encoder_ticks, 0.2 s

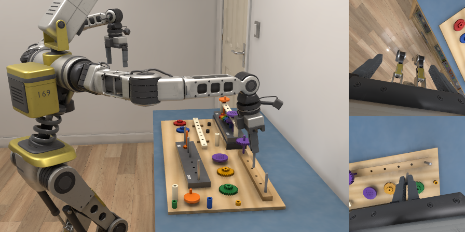R joints 62 100 -66 71 -86 79 10, 297 -694 144, 14 -11 -98, -61 -79 0, 6. L joints 114 35 -86 104 -67 102 -108, 387 116 290, 0 0 -100, 0 -100 0, 110. Torso joints 375. Base. Camera -598 -1260 610, 66 67 -33, 71 -70 -1
2758,3190,1302,2860,1064,2943,2162,6,3342,2447,1066,3232,1291,3204,821,110,375,0,0,2048

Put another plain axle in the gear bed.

2772,3261,1291,3028,1071,2948,2266,0,3342,2446,1067,3231,1291,3205,821,110,375,0,0,2048
